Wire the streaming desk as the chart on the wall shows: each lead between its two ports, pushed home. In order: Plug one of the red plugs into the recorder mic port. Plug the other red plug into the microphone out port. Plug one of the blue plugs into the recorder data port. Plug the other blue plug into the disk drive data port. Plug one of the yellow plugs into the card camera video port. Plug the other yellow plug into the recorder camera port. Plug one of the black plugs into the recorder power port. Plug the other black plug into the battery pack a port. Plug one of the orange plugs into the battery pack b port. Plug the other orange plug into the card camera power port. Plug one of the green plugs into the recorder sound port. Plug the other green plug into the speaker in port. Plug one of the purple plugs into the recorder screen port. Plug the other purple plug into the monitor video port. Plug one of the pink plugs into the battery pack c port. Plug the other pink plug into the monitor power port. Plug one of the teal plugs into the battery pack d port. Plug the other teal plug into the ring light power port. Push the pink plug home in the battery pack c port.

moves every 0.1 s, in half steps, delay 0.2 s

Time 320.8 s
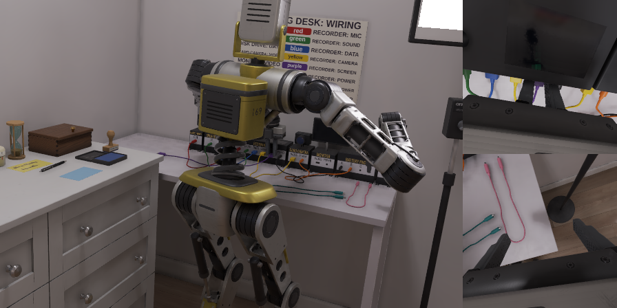C515 R639620654522588541588500453110e617590562 L553642771510599509592494460017e481579740

hold
L499486497500498500500
L496456491502496501500
L477438484503488499500
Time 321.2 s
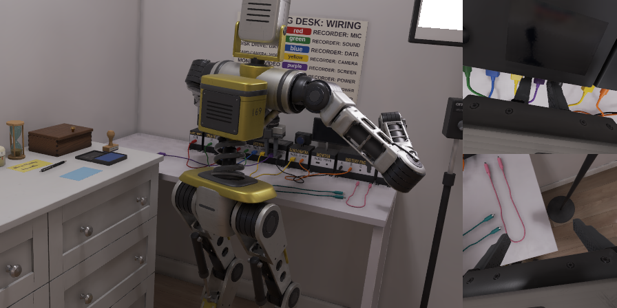C515 R639620654522588542588500453110e617590562 L553641770509599508592494461025e481579740

L450442478504476500503
L428462481506468501500
L414482493507464500500
L406496502506462501500
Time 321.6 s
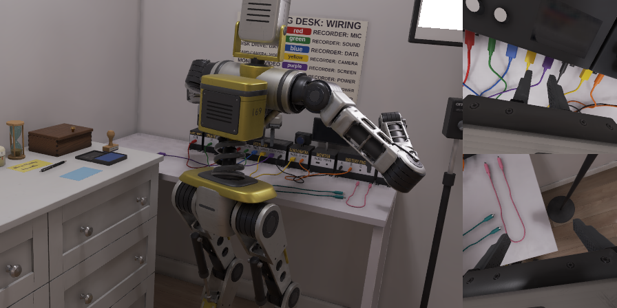C515 R639620654522588542588500453110e617590562 L546629766508599512596495472028e473575741

L406500505506462501500e424480483
L411502505506464501500e430476482
L414502507506464501500
L416502508507464504500
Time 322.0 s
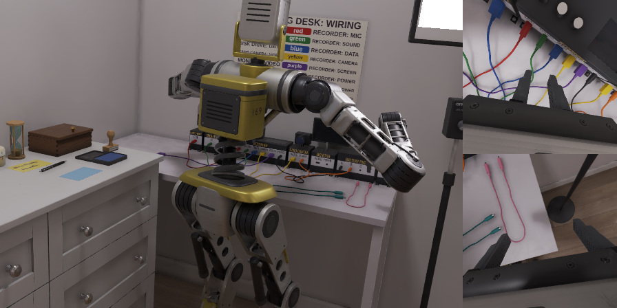C515 R639619654522588542588500453110e617590562 L525628767503598519600496500028e456572738

L416502508507464504500
L418504509507464504500
L419504508507464504500
L419504508505462503500
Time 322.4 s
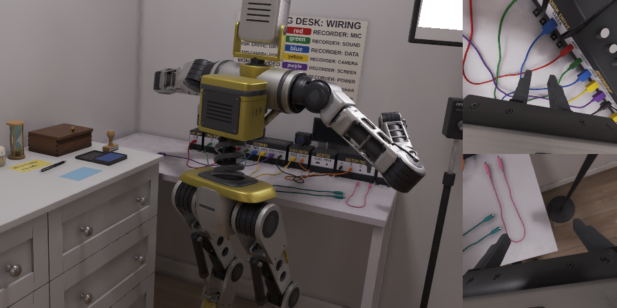C515 R639620654522588542588500453110e617590562 L507628768495597525596497527028e443568733

L419504510504462505500
L418504509506464506500
L418504509506464506500
L415504510505464508500
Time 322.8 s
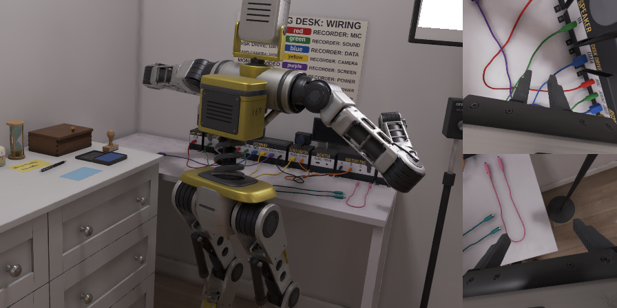C515 R639620654522588542588500453110e617590562 L489629771485595526585499553028e434563728

L412506511505464508500
L411506510503464506500
L409506509503464506500
L406510510503464506500
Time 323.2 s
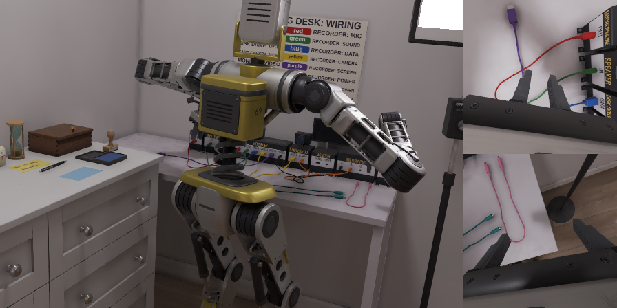C515 R639620654522588542588500453110e617590562 L470630773474593524567500574028e427558723

L400512513503464506500
L402514512502468508500
L418514509501480505500
L438516507501490503500
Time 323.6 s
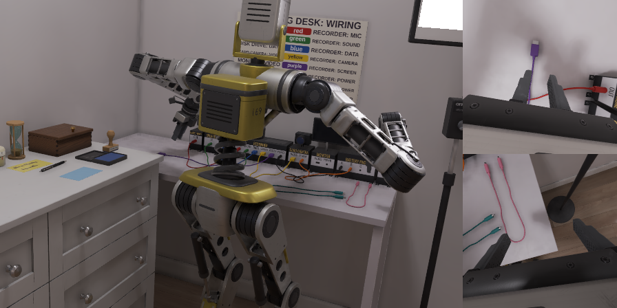C515 R639620654522588542588500453110e617590562 L449633775463591517544501590028e423553719

L459518503
L478514501
L493506500500500500500
hold
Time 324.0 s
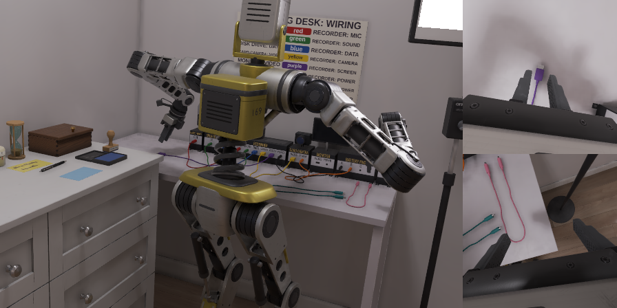C515 R639620654522588542588500453110e617590562 L437636777460591515538501593028e422551717

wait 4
L502500501
hold
hold
hold
L501524503
L501548505503500499500
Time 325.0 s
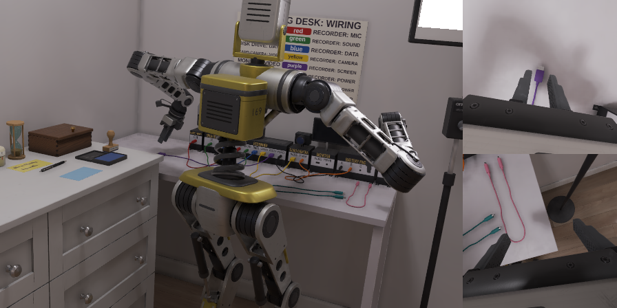C515 R639620654522588542588500453110e617590562 L436637777460591515537501593028e422551718

L500554504
L499544502
L500534500
L500524500500502500500
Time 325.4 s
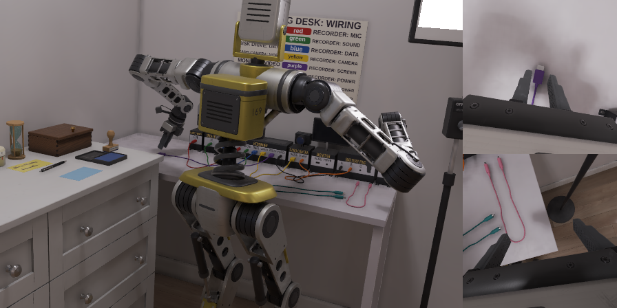C515 R639620654522588542588500453110e617590562 L436645778461591516537500593028e424555720

L502516501
L500510500
hold
hold
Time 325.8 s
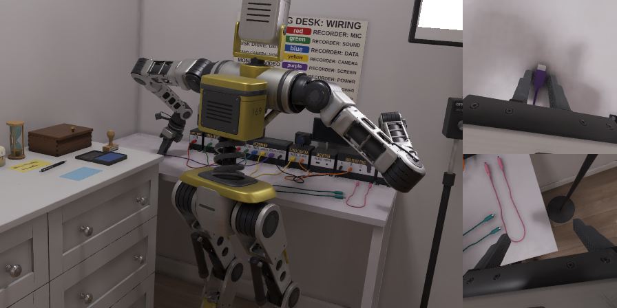C515 R639620654522588542588500453110e617590562 L436651778461591516538500592028e425558721

L500500500500500500471
hold
hold
hold
